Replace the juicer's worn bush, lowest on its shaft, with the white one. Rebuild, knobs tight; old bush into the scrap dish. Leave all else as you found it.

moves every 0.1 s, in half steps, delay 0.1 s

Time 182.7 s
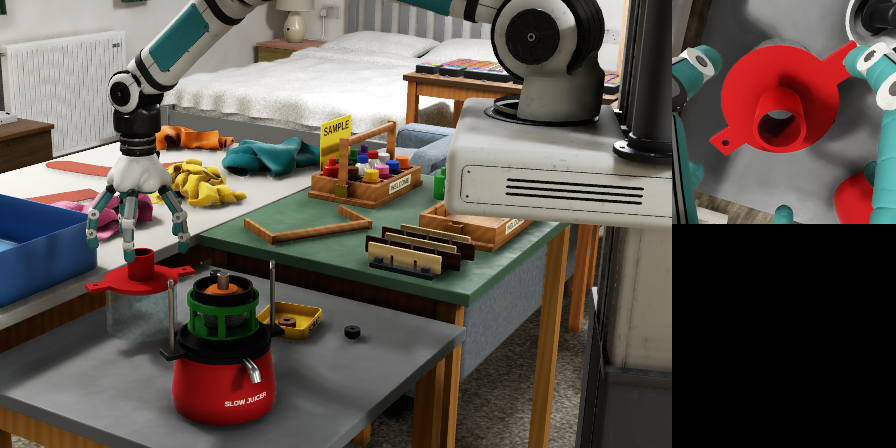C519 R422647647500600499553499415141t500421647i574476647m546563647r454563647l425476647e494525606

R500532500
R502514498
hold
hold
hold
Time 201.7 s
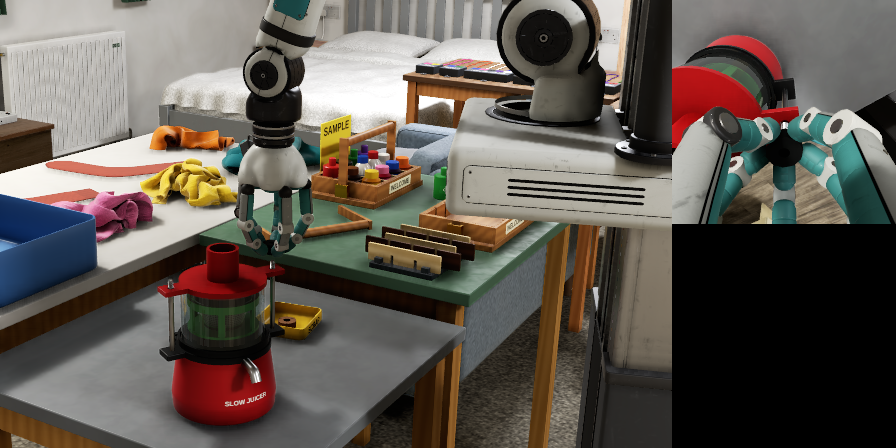C519 R481626591500600500588500452020t500481646i518494646m511515646r490514647l483494646e522471578

hold
hold
R502500500
R502504500
R502508500
R502508500
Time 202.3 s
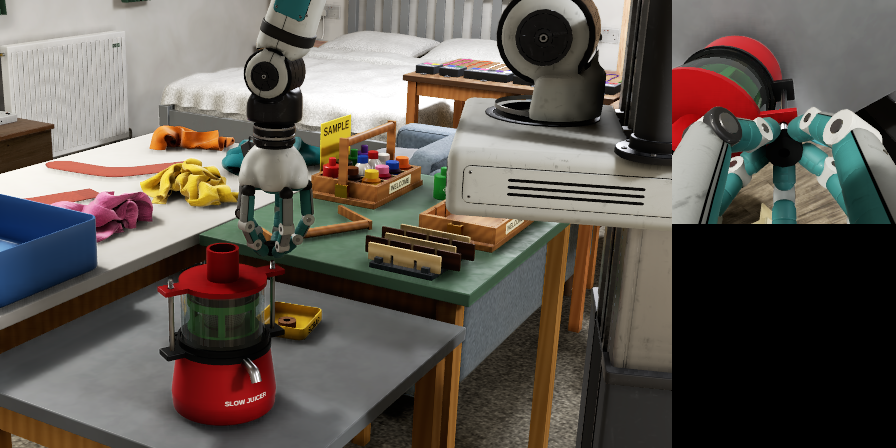C519 R481627592500600500588500452020t500481646i518494646m511515646r490514647l483494646e521472579

R502508500
R502508500
R502508502
R502508502m484478482r516475480l528509481
R502508502
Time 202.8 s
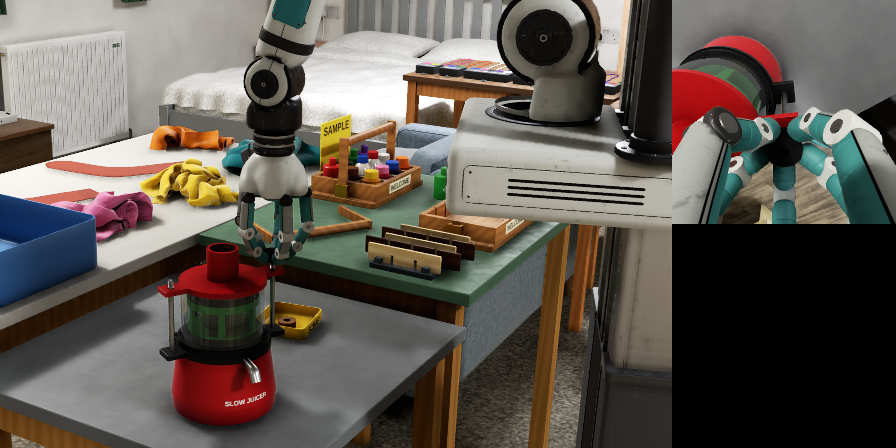C519 R481630591500600500588500452020t500481646i518494646m511515646r490514647l483494646e519473579

R502508500
R502506500
hold
hold
R502502502500544500500
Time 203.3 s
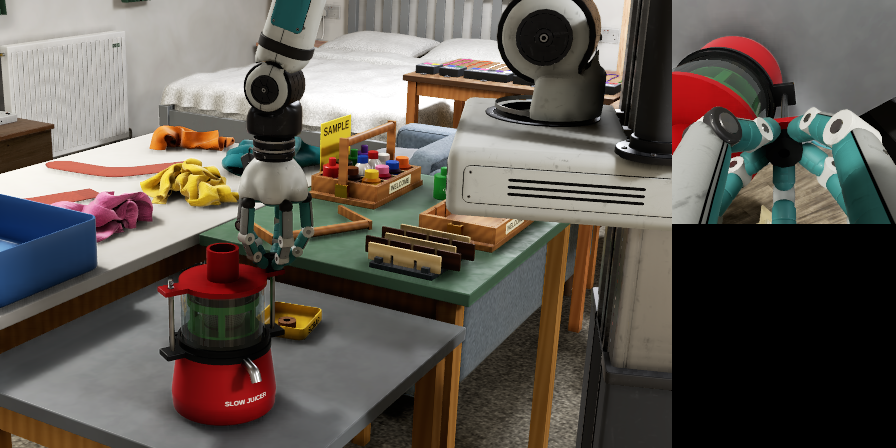C519 R481631591499600500588500452020t500482646i518494646m511515646r489514647l483495646e517474580

R502502502500588500500
R502502502500608500500
R502502502500610500500
R502502502500610500500
R502500502500610500500
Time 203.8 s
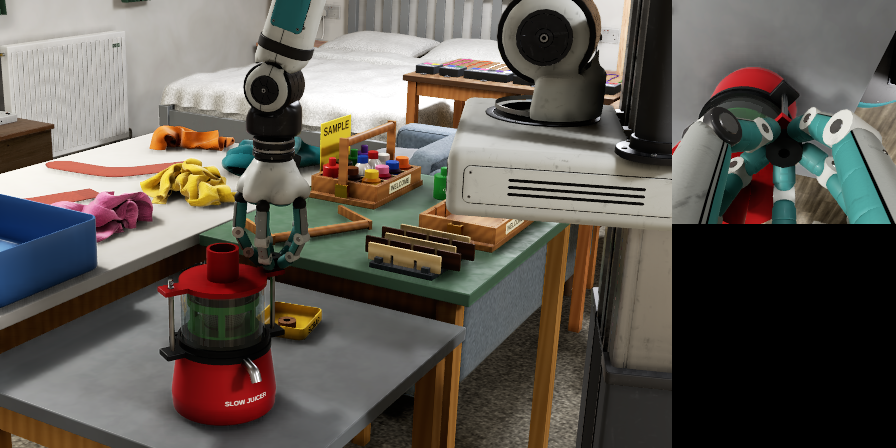C519 R481631591500600500527500404020t500482646i518494646m511515646r490515647l483495646e517474580

R502500502498610500500
R502502502498610500500t500520488i472509481l529508480
R502502502500608500500
R502500502500608500500
R504500502500608500500
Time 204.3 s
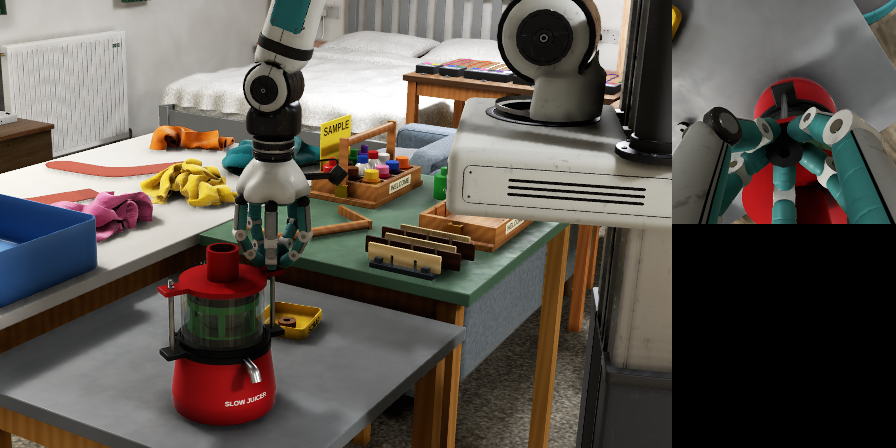C519 R481631592500600500434500425020t500482646i518494646m511515646r490515647l483495646e517474580

R504502502500610500500
R502500502500608500500
R502500502498608500500
R502502500498608500500
R502500500500608500500
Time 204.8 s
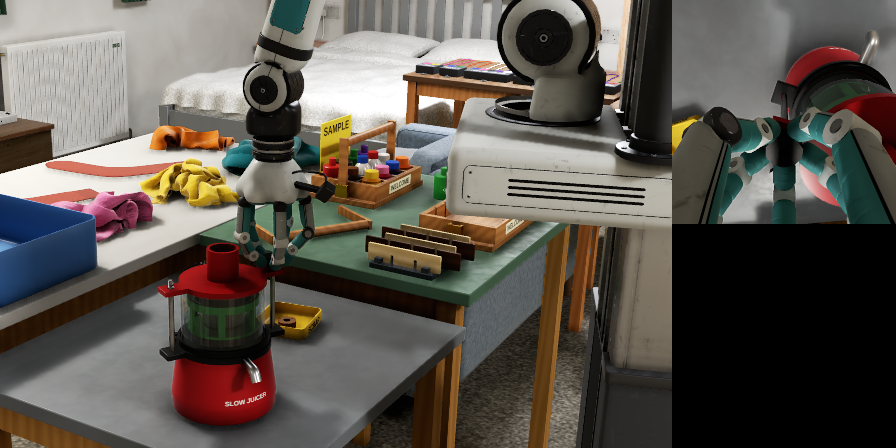C519 R481632592500600500401500515020t500482646i518494646m511515646r490515647l483495646e517474580

R502500500500608500500
R502500500500608500500
R502500502500608500500
R502500500500608500500
R502500500500610502500
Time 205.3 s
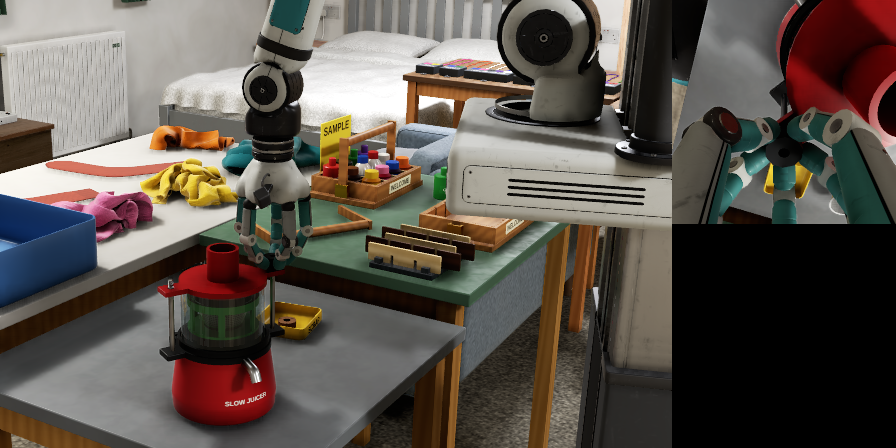C519 R481632592500600500458500591020t500482646i518494646m511515646r490515647l483495646e517475580

R502500502500610502500
R502500502500608500500
R502500500500608500500
R502500500500608500500
R502500502500608502500m483479482r516474480l529507480
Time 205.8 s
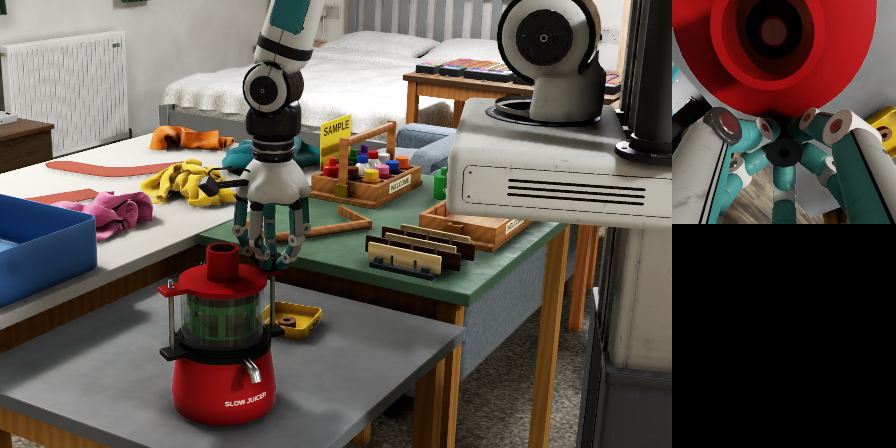C519 R481632592500600500553500585020t500482646i518494646m511515646r490515647l483495646e517474580

R502500502500608502500
R502500502500608500500
R502500502500608500500
R502500502500602500500
R502500502500564500500
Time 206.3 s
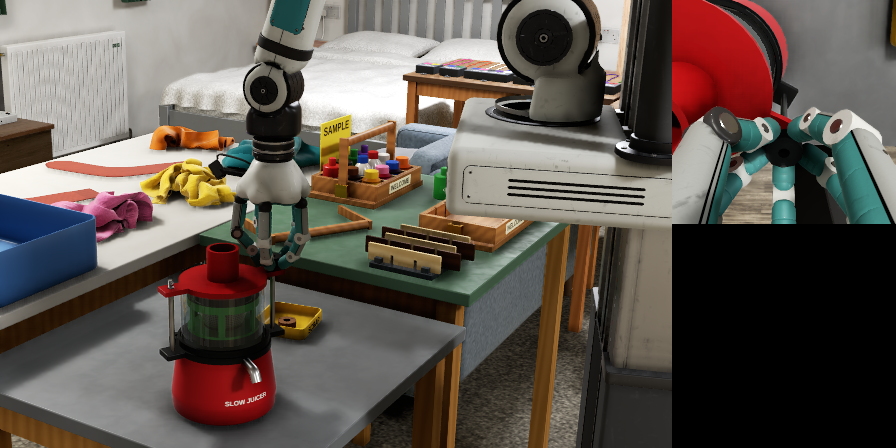C519 R481632591500600500600500503020t500482646i518494646m510515646r489514647l483494646e517474580

R502500502500524500500
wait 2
Rt500515492i478507487m487483487r513480486l523506486
Rt500505497i492502496m495494496r505493496l508502496
R502500502500498500500t500499500i501500500m501500500r500500501l500500501
R502500502500496500500r499500500l500500499
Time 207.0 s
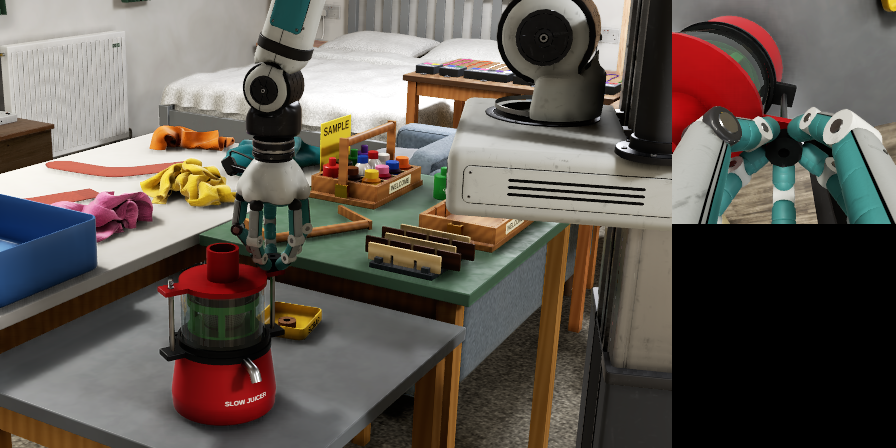C519 R481632591500600500599500483022t500480646i518494647m511515646r489515647l482494647e517474580

Rm500501500r500500499l500500499
R504502502500496500500t500500499i500500499m500500499r500500499l500500499
R504500504500486500500t500497499i502499499m501502499r499502499l498499499
R504500504500472500500t500495500i505498500m503504500r497505499l495498500
R504500502500442500500t500495500r497505499l495499499
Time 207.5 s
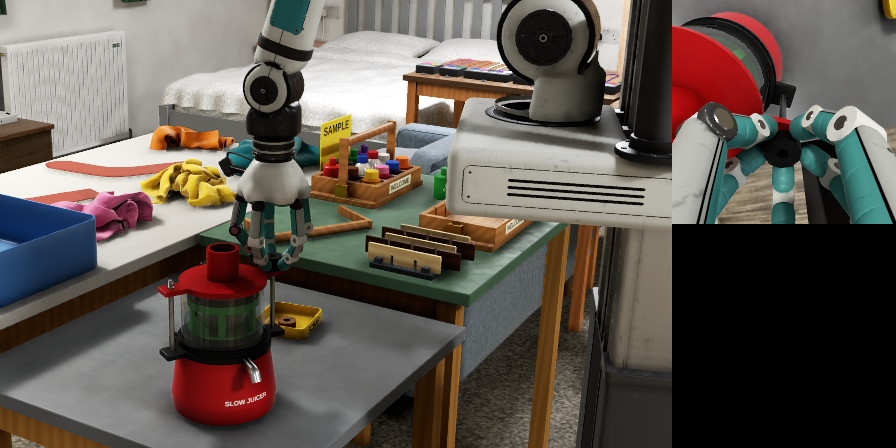C519 R481632592500600500600500492027t500478646i520493646m512517645r487517647l479493646e517475580

R504498500500412500500t500498501m502502501l496499500
R502498500500396500500i501500500r499501500l499500500
R502498502500394502500
R502498502500394500500
R502498500500394500500
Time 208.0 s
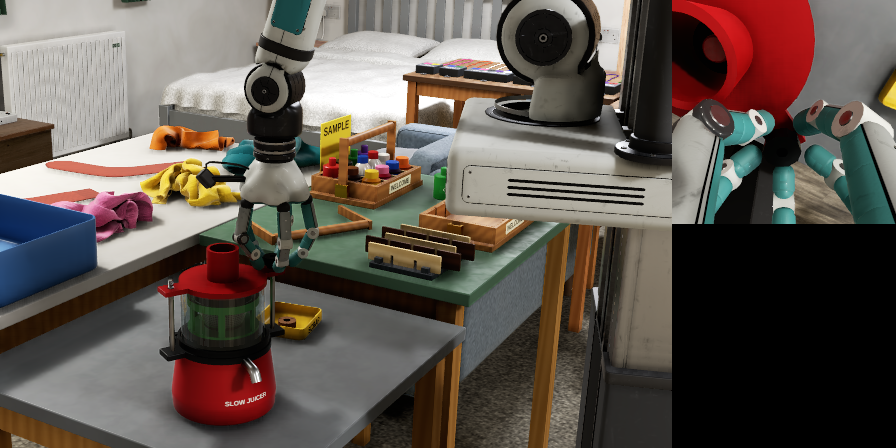C519 R481632592500600500573500568035t500475647i524492646m514520646r484521646l475492646e517474580

R502498500500394500500
R502498502500394500500
R502498502500394500500
R502498500500394500500
R502498500500394500500
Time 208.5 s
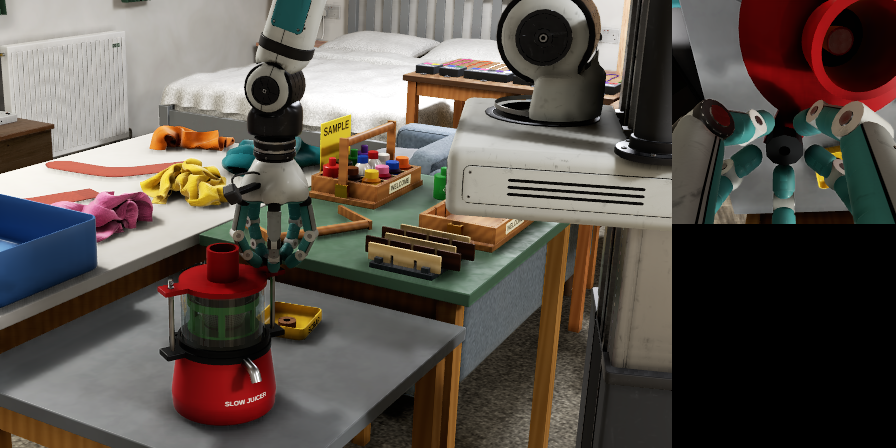C519 R481632592500600500485500599035t500475647i524492646m515520646r485521646l476492646e517474580

R502498502500394500500
R502498502500394500500
R502498500500394500500
R502498500500394500500
R502498500500394500500
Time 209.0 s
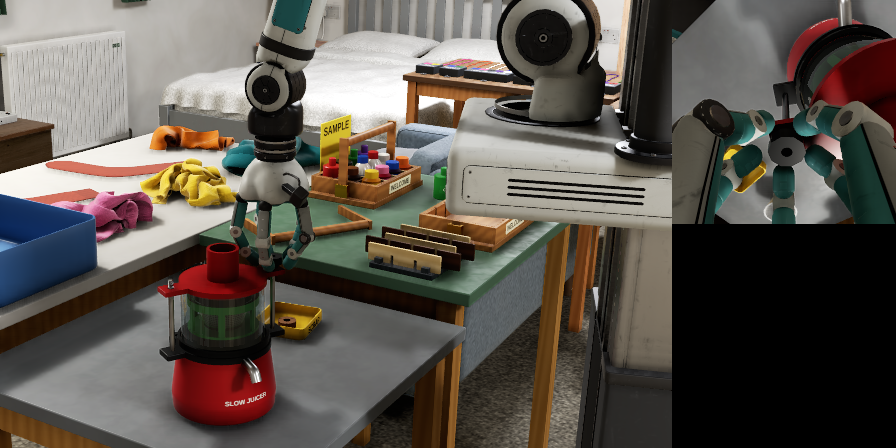C519 R481631592500600500410500543035t500475647i524492646m515520646r485521646l476492646e518474580

R502498502500394500500
R502498502500394500500
R502498502500394500500
R502498500500394500500
R502498500500394500500
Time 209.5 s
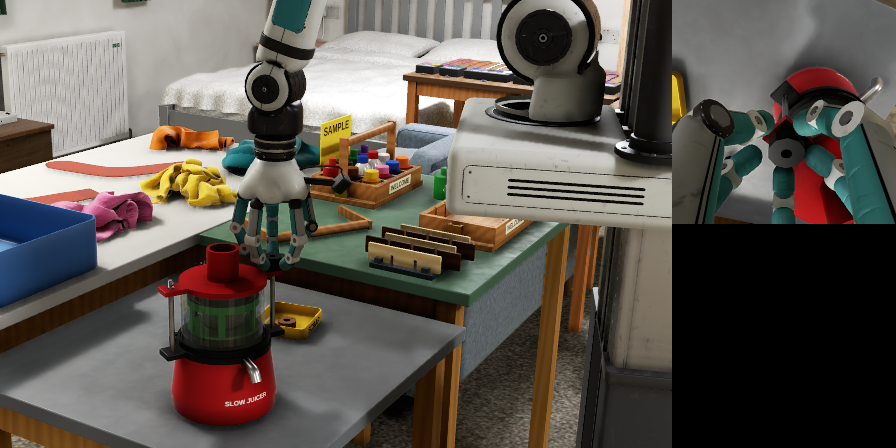C519 R481631592500600500413500450035t500475647i524492646m515520646r485521646l476492646e518474580

R502498500500394500500
R502498502502392500500
R502500502502392500500
R502500500500394500500
R502498500500394500500
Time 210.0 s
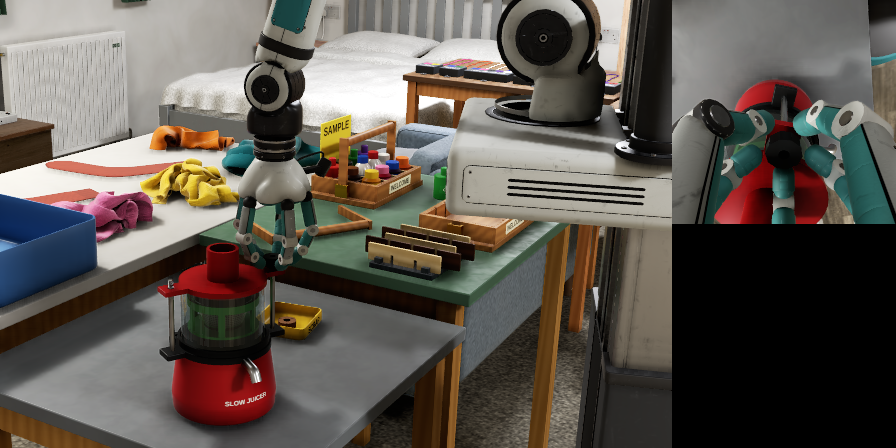C519 R481631592500600500493500400035t500475647i524492646m515520646r485521646l476492646e518474580

R502498500500394500500
R502498500500394500500
R500498500500394500500
R500498500500402500500
R500498500500438500500
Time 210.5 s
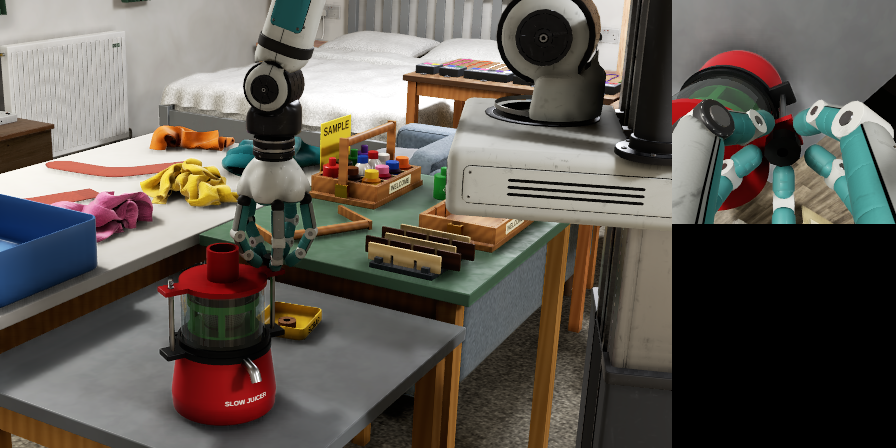C519 R481631592500600500578500438035t500475647i524492646m515520646r485521646l476492646e518474580

R502498500500476500500
hold
hold
Rt500502499i499500500m499499500l501500500
R502500502498502500500t500506499i496501500m497496500r502497500l504501500
Rt500505500
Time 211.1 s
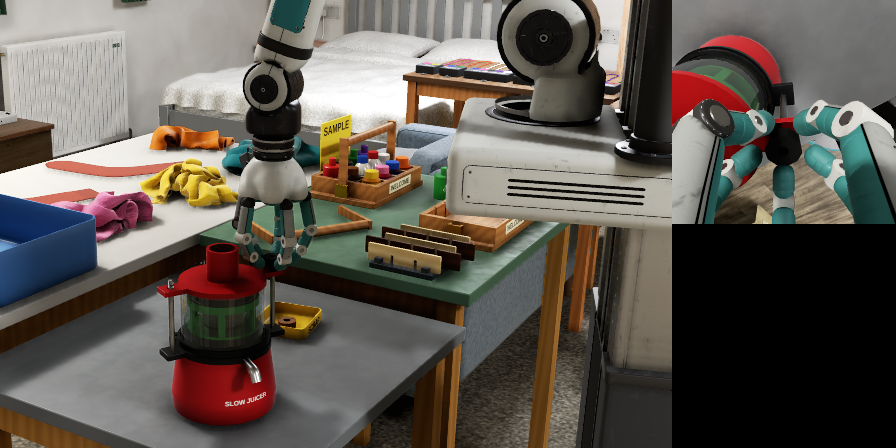C519 R481631592500600500589500454034t500475647i524492646m514520646r485521646l476492646e518474579

R502498502500504500500t500504500i496502500m497496500r503497500l504502500
R502498500t500499500i495502500m497496500r503497500l504502500
R502498500500506500500m500499500r503497500l504502500
R502498500500514502500i499500500r503496500l499500500
R502500500500530502500t500503499i496501498m496495497r502497498l504501498
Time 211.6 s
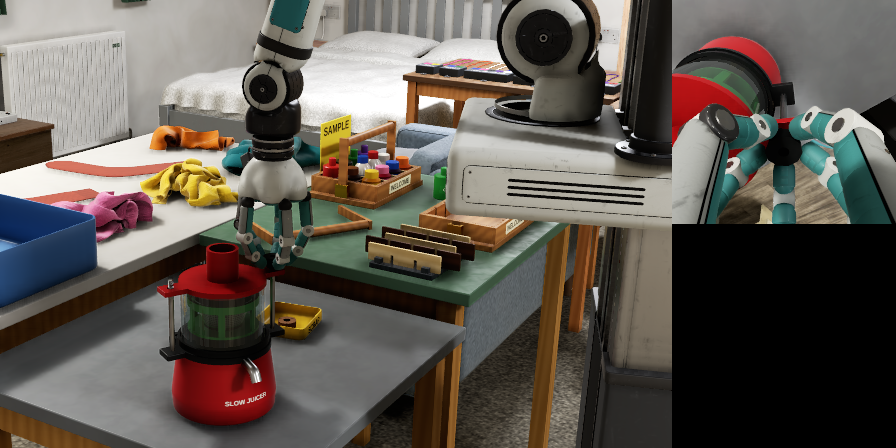C519 R481631592500600500587500451026t500478646i519494647m512516648r488517647l480493647e518474580

R502500500500560500500t500507497i491503495m493491495r504493495l509503495
R502500502500590500500t500509496i488505493m491489493r506491494l512504494
R502498502500604500500i488505493
R502498500500608500500i488505494m491489493r507490494l513504494
R500498500500608500500
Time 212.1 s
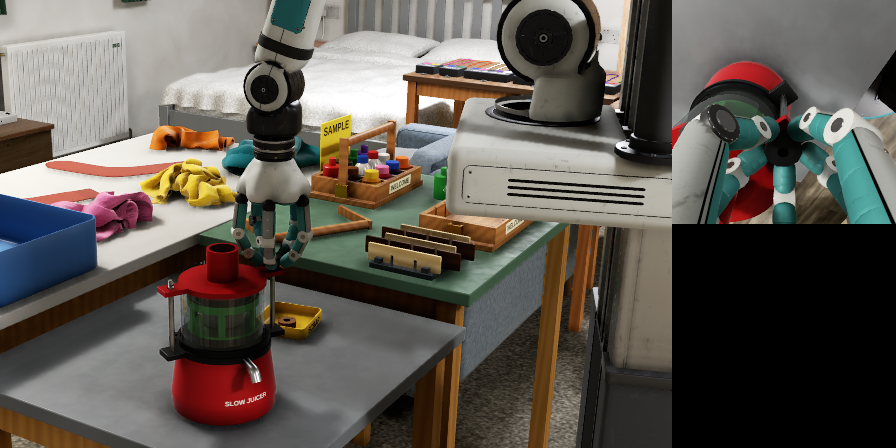C519 R481631592500600500543500410023t500480646i518494646m512515647r489517646l480494646e518474580

R502498502500608500500
R502498502500608500500t500508496l513504493
R502498502500608500500
R502498502500608502500
R502498502500608502500
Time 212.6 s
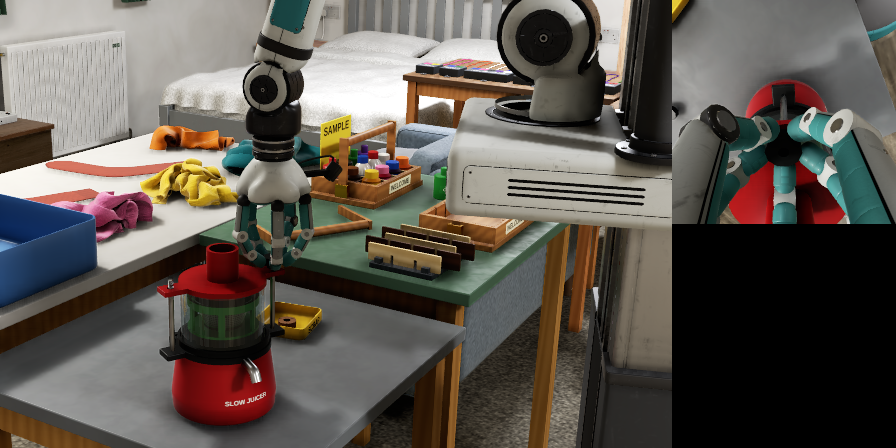C519 R481631592500600500448500414023t500481646i518494646m512515647r489517646l481494646e517474580

R502498502500608500500
R502498502500608500500
R502498502500608500500
R502498502500608500500
R502498502500608500500
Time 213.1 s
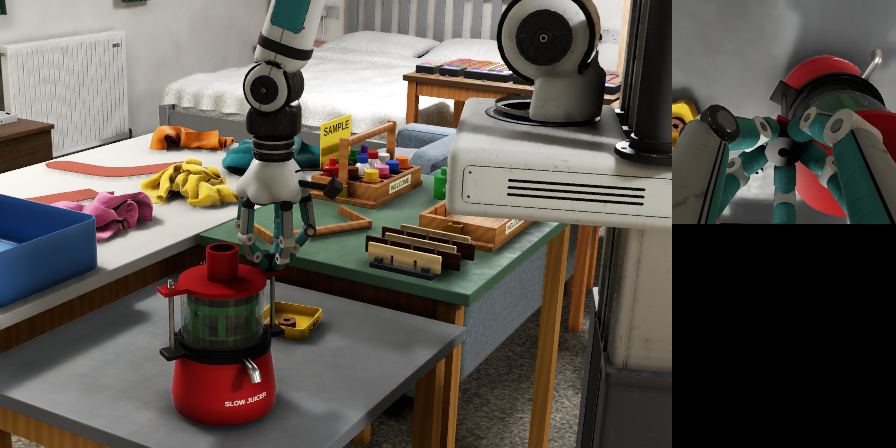C519 R481631591500600500400500496023t500481646i518494647m512515647r489517646l481494646e517474580

R502498502500608500500
R502498502500608502500
R502498502500608502500
R502498502500608500500i488504493m491488492l512505493
R502498502500608500500
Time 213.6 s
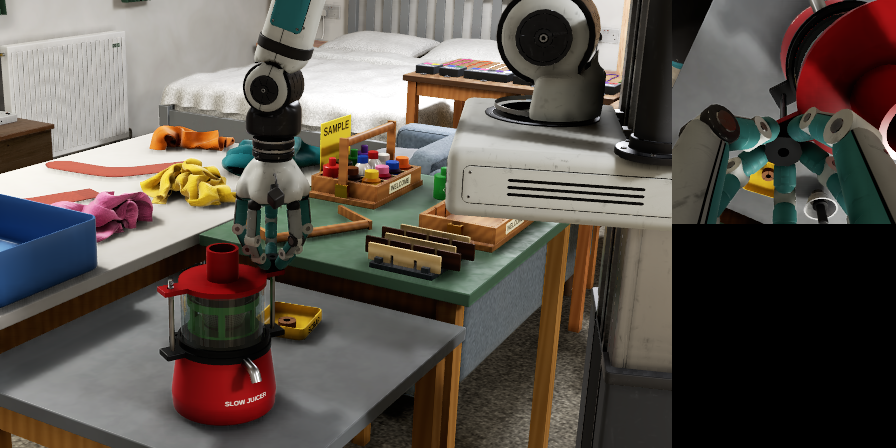C519 R481631591500600500442500581023t500480646i518494647m512515647r489516646l481494646e517474580

R504498502500608500500
R504498502500608500500
R504498502500608500500
R504498502500606500500
R504498502500606502500
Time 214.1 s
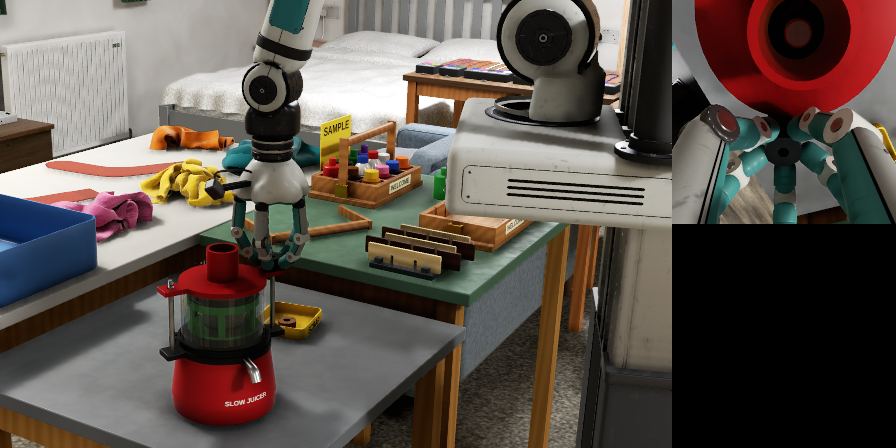C519 R481631592500600500536500593023t500480646i518493646m512515646r489517646l481494646e517474580

R504498500500608502500m490489492r506491494
R504498500500608500500
R502498500500608500500
R502498500500608500500
R502498500500580500500
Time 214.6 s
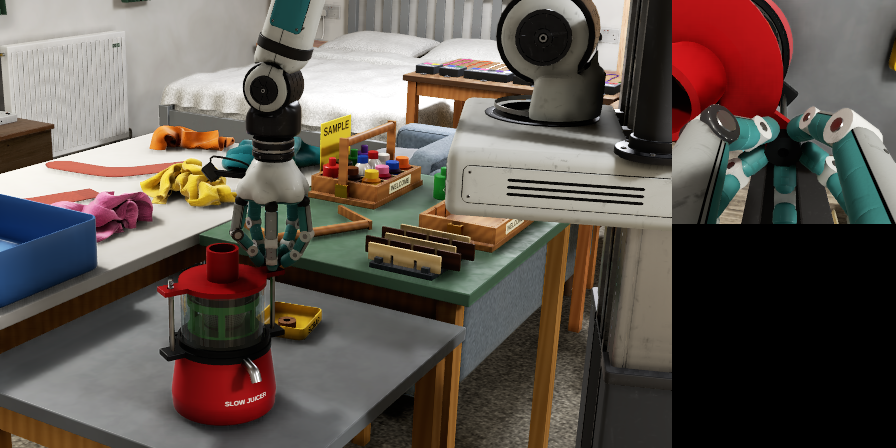C519 R481632592500600500598500522023t500480646i518493646m512515646r489517646l481494646e517474580

R502498500500538500500
Ri489505494r505491495l513504493
hold
Rm490490493
Rt500504498i495502497m495495497r503496498l506502497
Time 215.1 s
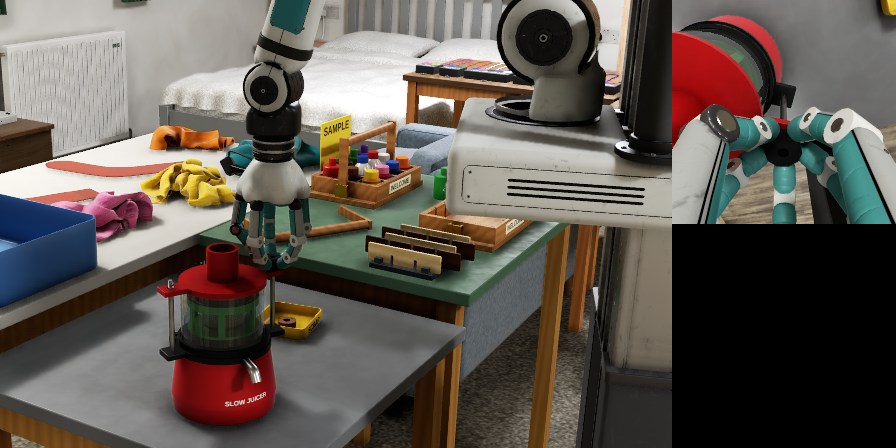C519 R481632592500600500599500486023t500480646i518494646m511515646r489516646l481494646e517474580

Rt500499500i500499500m501500500r501500500l500501500
R502498500500498500500i500499500r500501500l499500500
Rt500499500i500499500m501500500
R502498502500498500500i500500499r500501500l499500500
R504498502500498500500t500499500i501499500m501501500r499501500l498500500
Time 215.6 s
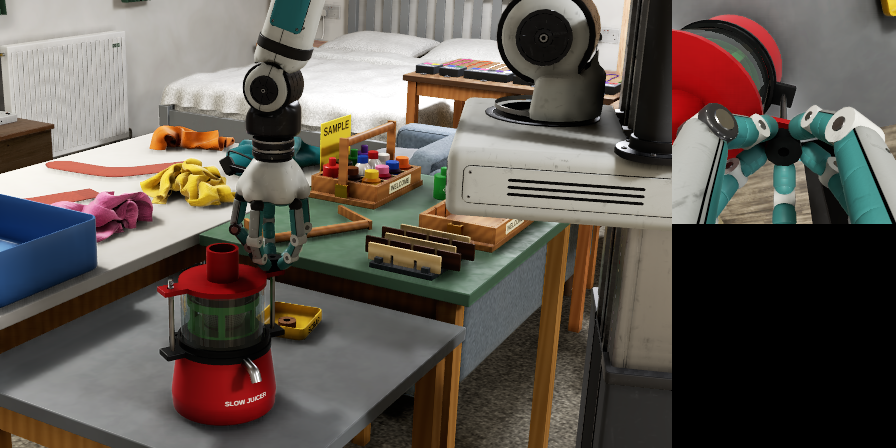C519 R481631592500600500599500487026t500479646i519493647m513517647r488518646l479494647e517474580

R504498502500490500500t500497499i502499499m502502499r499502499l497500499
R504498502498480500500t500498500i502499500
R504498502498454500500
R502500502500420502500i503500501m501502501r499501501l499499501
R502500502500398502500t500499500m501502500r499501501
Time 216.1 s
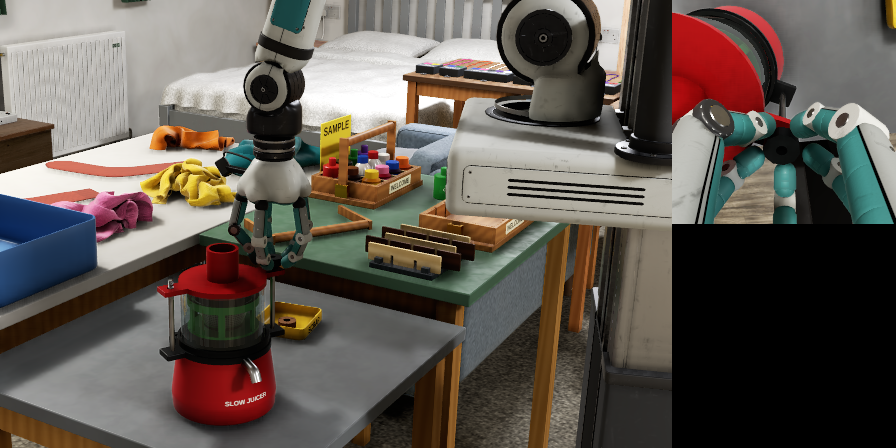C519 R481631592500600500600500504031t500476646i521492646m514518646r487519645l477493646e518474580

R502498500500394500500i502500500
R502498500500394500500t500499501m500501500r499500501
R502498500500392500500
R502498502500392500500
R502498502500392500500
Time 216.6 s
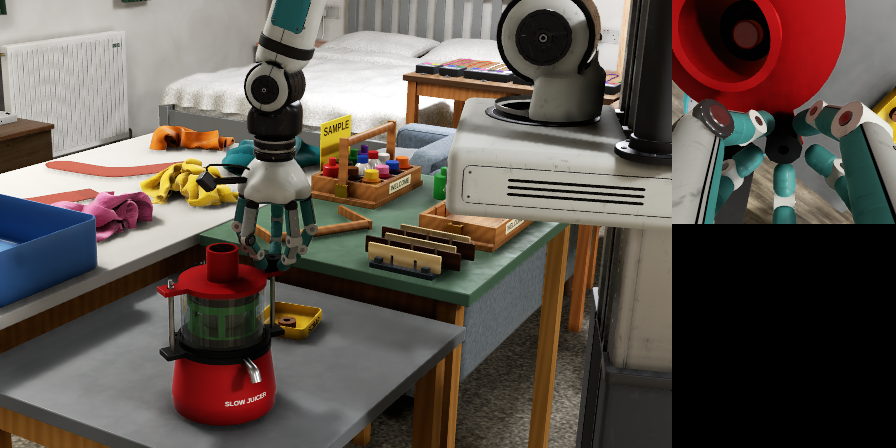C519 R481631592500600500554500584034t500475647i524492646m515520646r485520647l476493647e518474580

R502500502500392500500
R502500500500392500500
R502498500500392500500
R502498500500392500500
R502498502500392500500
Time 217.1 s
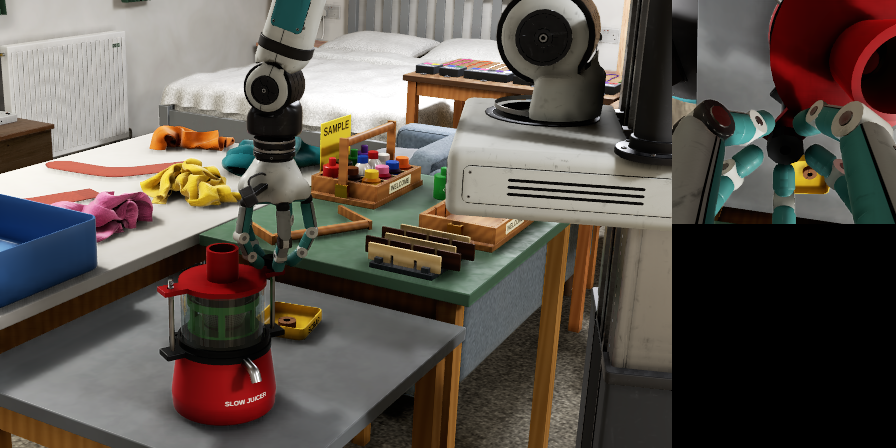C519 R481631592500600500459500591034t500475647i524492646m515520647r485520647l476493647e518474580

R502498502500392500500
R502498502500392500500
R502500500500392500500
R502500500500394500500
R502498500500394500500
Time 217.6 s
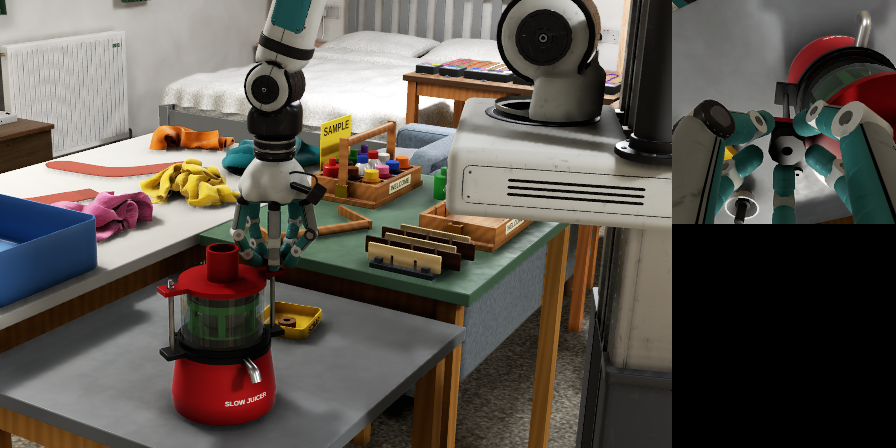C519 R481631592500600500401500516034t500475647i524492646m515520647r485520647l476493647e518474580

R502498500500392500500
R502498502500392500500
R502498502500392500500
R502498500500392500500
R502498500500392500500
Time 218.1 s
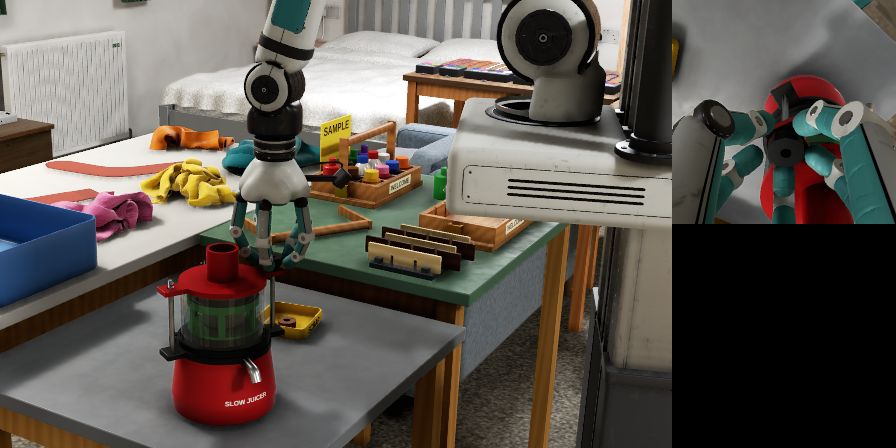C519 R481631592500600500432500427034t500475647i524492646m515520647r485520647l476493647e518474580

R500500500500392500500
R500500500500392500500
R502498500500412500500
R502498500500454500500
hold
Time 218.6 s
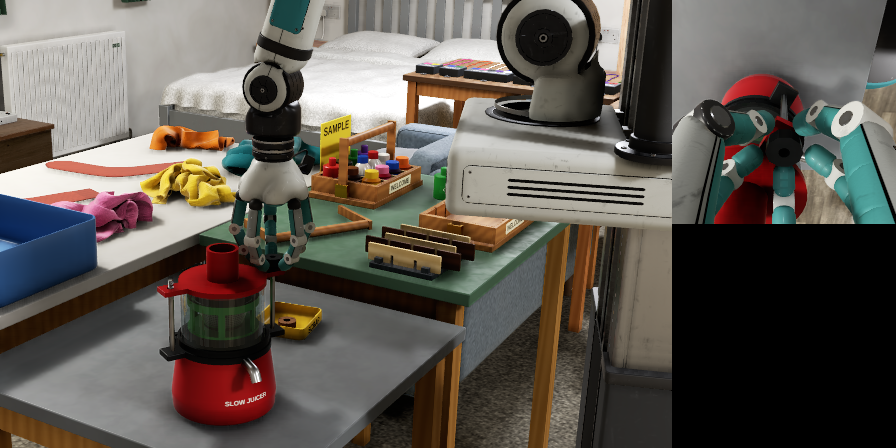C519 R481631592500600500519500402034t500475647i524492646m515520647r485520647l476493647e517474580

hold
Rt500502500i499500500m499499500r501498500l502500500
Rt500506500i496501500m497496500r503495500l505501500
R502498500500502502500r503495500
Rt500506500i496502500m497496500r504495500l505502500
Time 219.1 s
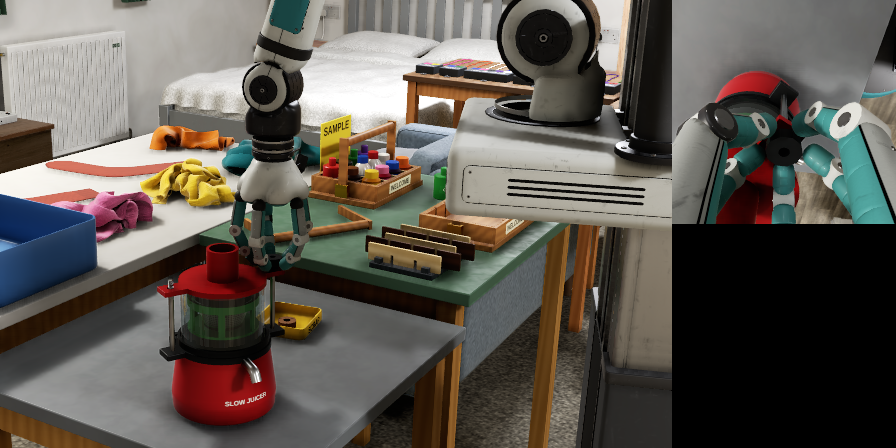C519 R481631592500600500524500403028t500479647i522493646m513518647r487518647l479493647e517474580

R502498502500504500500t500501499i496502500m497496500l505502500
R502498502500506500500i495502500m500499500r501499499l503501500
R502500500500514500500t500505498i497501499m497496498r504495497l504501498
R502500500500530500500t500509497i493502496m494492495r507490494l509502495
R502500502500562500500t500511496i489504493m492490493r508488493l512503493
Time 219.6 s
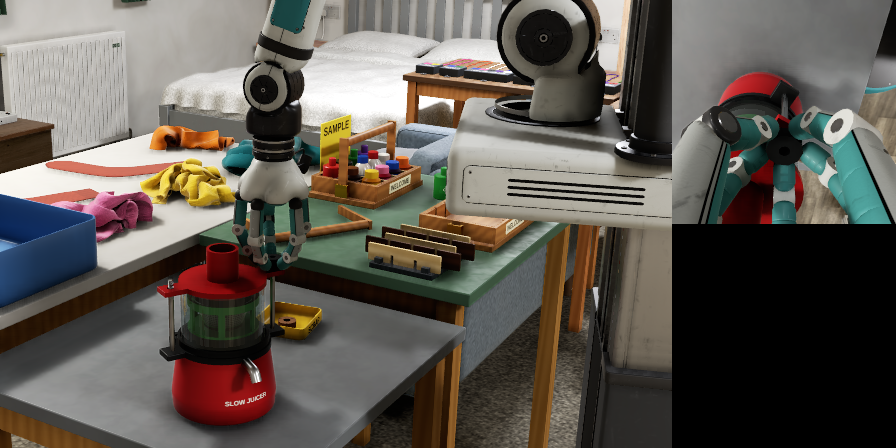C519 R481631592500600500516500401024t500480647i519494647m512516647r488516648l481494647e518474580

R504500502500590500500t500510495m492490493r508488492
R504498500500604500500t500510495i489504493m492489493r508487492l512504493
R502498500500606500500i488503494m492489493r509487492l513504493
R502498500500608500500
R502498500500608500500
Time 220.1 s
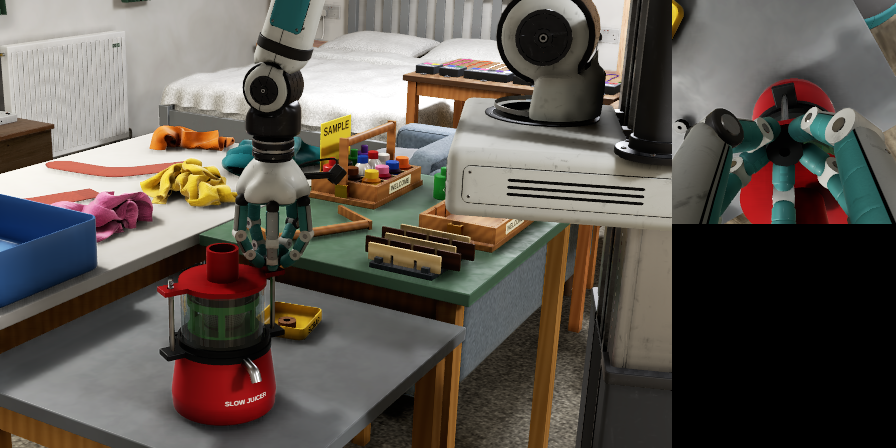C519 R481632592500600500437500423022t500482647i518494646m511516647r489515647l482494647e517474580

R502498500498608502500
R502498500498608502500
R502498502500608500500
R502498500500608500500
R502498500500608500500
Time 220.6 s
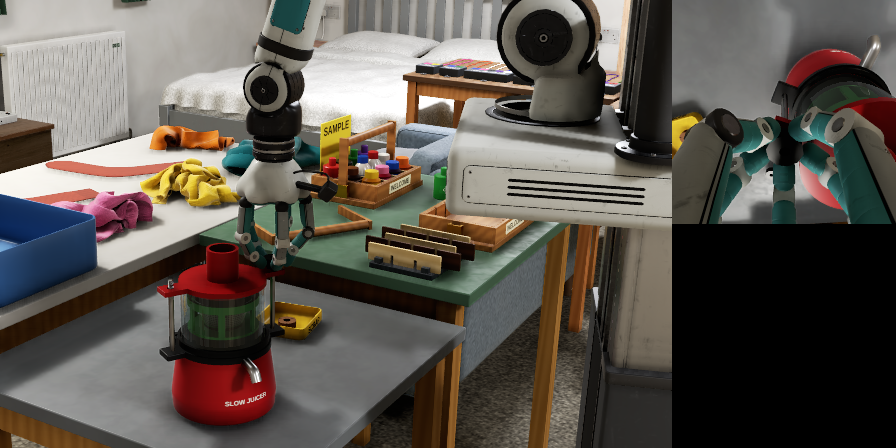C519 R481632592500600500401500510022t500481647i518494646m512516646r489516647l482494647e517474580

R502498502500608500500
R502498502500608500500
R502498502500608502500
R502498502500608502500
R502498502500608500500
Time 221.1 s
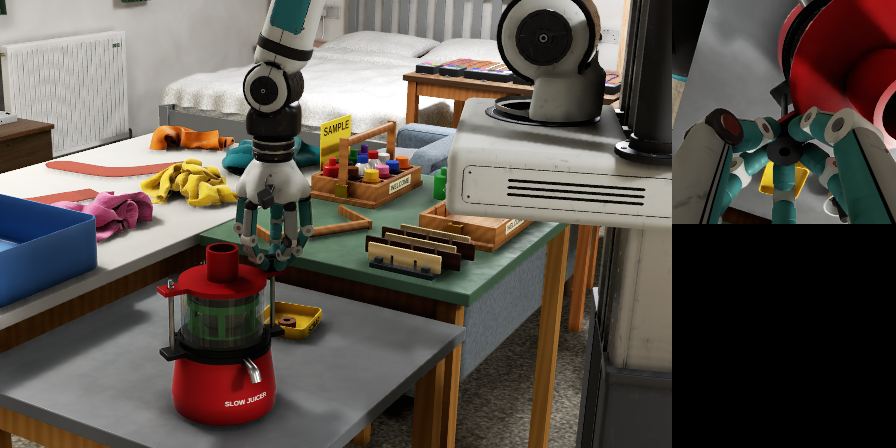C519 R481632592500600500454500589022t500481647i518494646m512516646r489515647l482494647e517474580

R502498502500606500500
R502498502500606500500
R502498502500608502500
R502498502500608502500
R502498502500608500500
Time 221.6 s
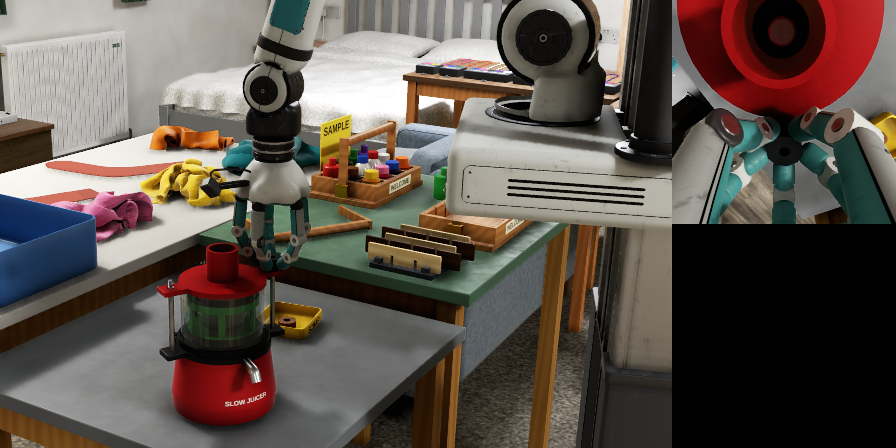C519 R481632591500600500548500588022t500481647i518494646m512516646r489515647l482494647e517474580

R502498502500608500500
R502498502500608500500
R502498502500608500500
R502498502500604500500
R502498502500572500500
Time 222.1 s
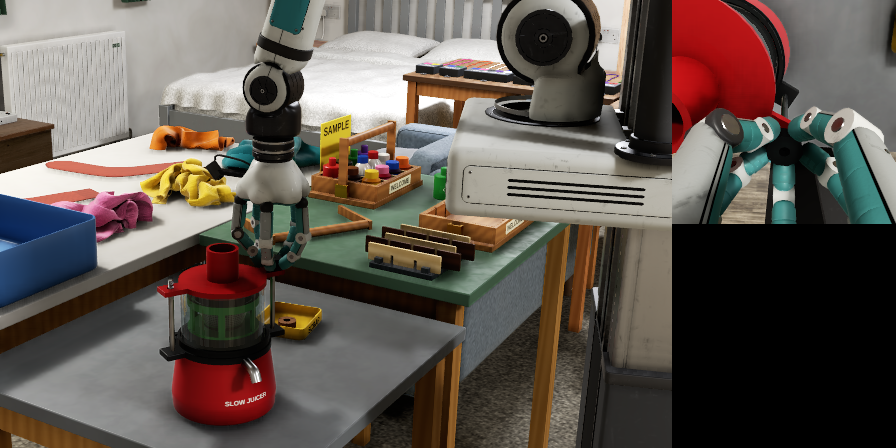C519 R481632591500600500600500508022t500481647i518494646m512516646r489515647l482494647e517475580

R502498502500530500500
hold
R502498502500500500500
Rt500509496i490504494m493491494r507489494l511504494
Rt500504499i496502498m497496498r503495498l505502498
R504496502t500499500i500499500m501500500r500500499l500499500
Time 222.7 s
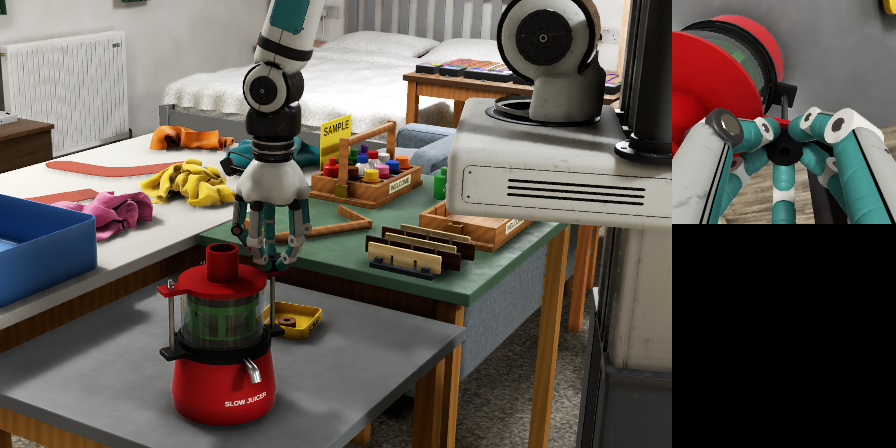C519 R481632591500600500599500485022t500481647i518494646m511516646r489516647l482494647e517475580

Ri501499500r500500499
Rm501500500r500500499l500500499
Rt500500499i501500500m500501500r500501500l500500499
Rt500498500i502500500m501502500r499502500l498500500
R502484502t500494500i505499500m503505500r497505500l495499500
R502464502t500494499m502503500r497504500
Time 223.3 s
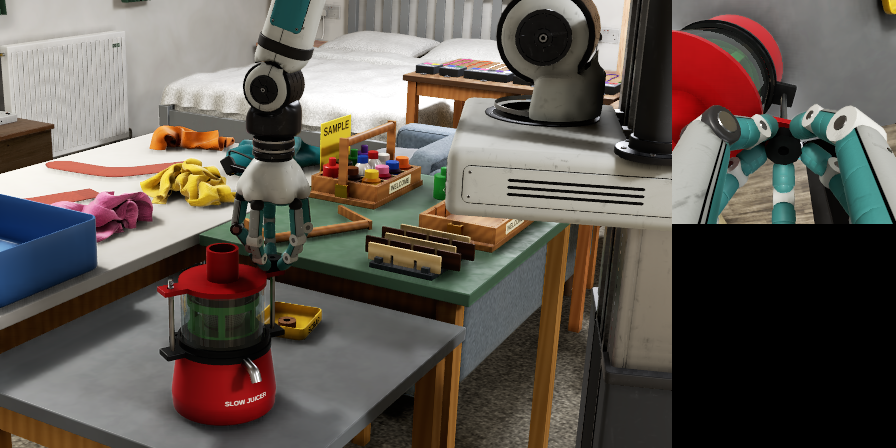C519 R481631592500600500599500486027t500478647i521493647m513517647r487517647l480493647e517474580

R494456508500494500500t500497499i502499500r498502500
R485460515500486500500l499500500
R470480530500466500500t500501500
R458504542500442500500
R455522547500424500500
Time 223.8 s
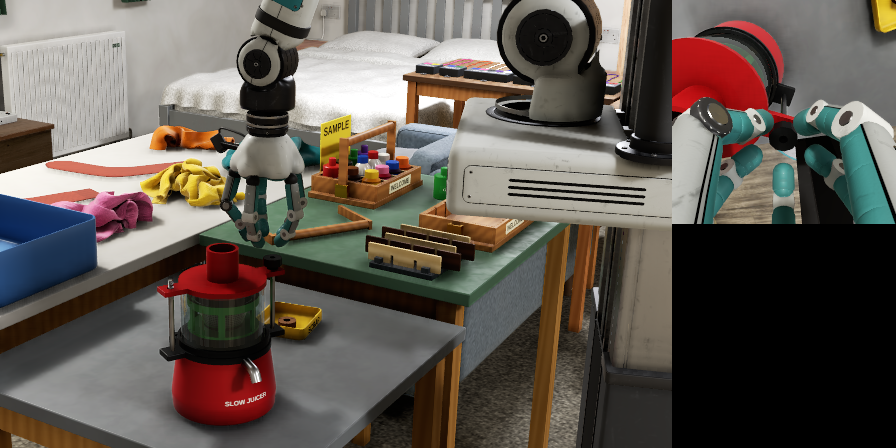C519 R478623595500600500600500498035t500474646i524492647m515520647r484521647l475492647e523471579

R457528545500414500500
R457532545500408500500
R458534544500408502500
R460536542500408502500
R460538540500408502500
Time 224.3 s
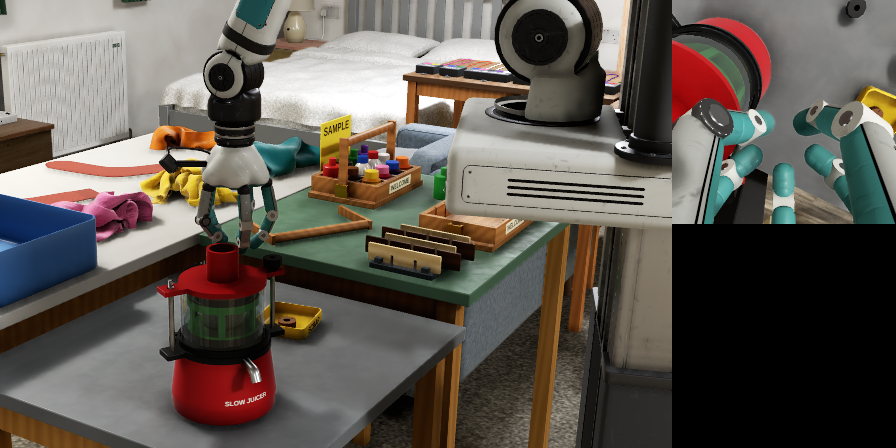C519 R465631607501600500573500569035t500474647i524492647m515520647r484521647l475492647e513480587

R460540540500408502500
R460540540502408502500
R460542540502406500500
R462542538500406500500
R464544536500408502500
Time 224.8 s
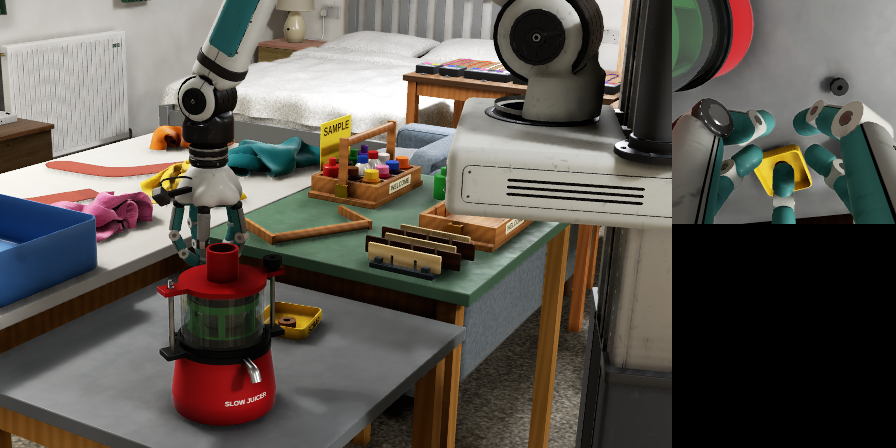C519 R454642617500600500497500600035t500474647i524492647m515520647r484521647l475492647e503493594

R464546536500408502500
R466548534500408500500
R468550534500408500500
R470554530500412502500
R474556528500418502500
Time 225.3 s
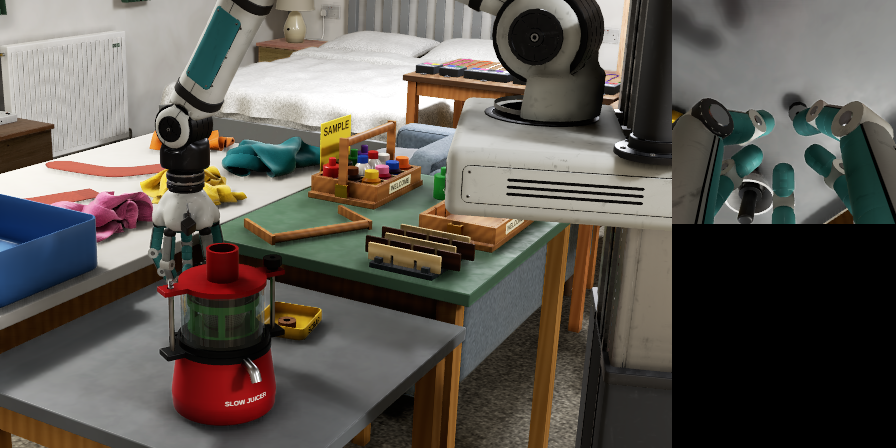C519 R444655627501600500423501564035t500474647i524492647m515520647r484521647l475492647e497509600

R481552519502438502500
R489546513502460502500
R496528506500480502500
R500510502
hold
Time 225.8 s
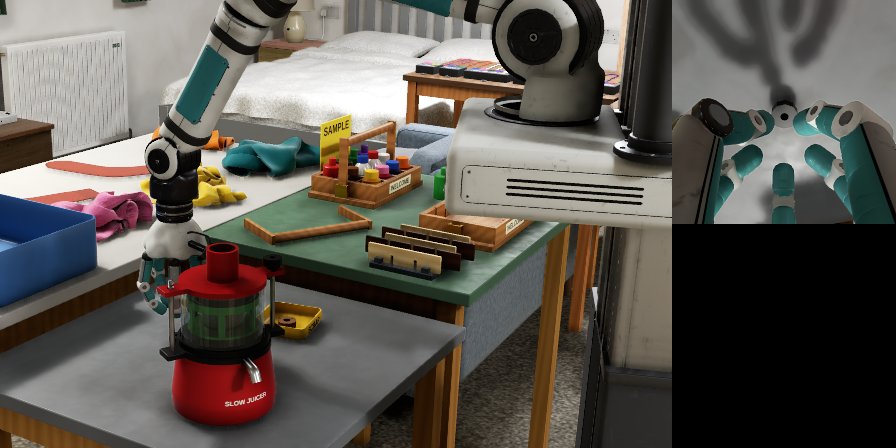C519 R439668632500600500402500520035t500474647i524492647m515520647r484521647l475492647e493523603

hold
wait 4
R502496498
hold
hold
R502500500
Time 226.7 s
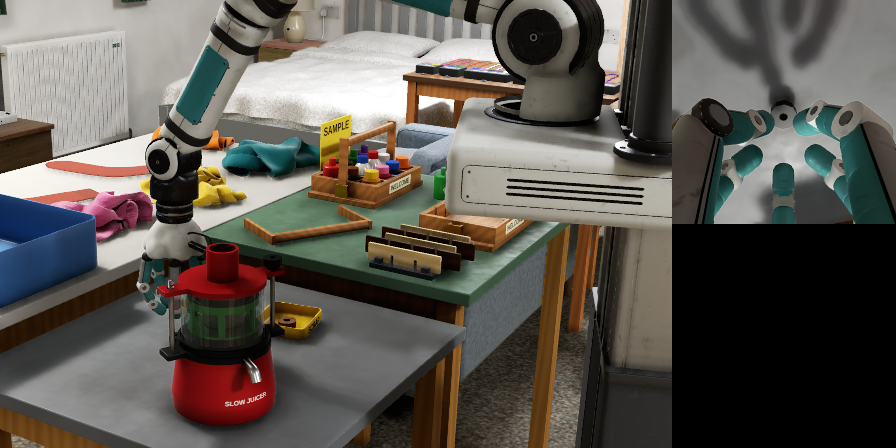C519 R439668631500600500402500520035t500474647i524492647m515520647r484521647l475492647e493523603

R502506500
R502522500
R502540502
R500552502
R500550500
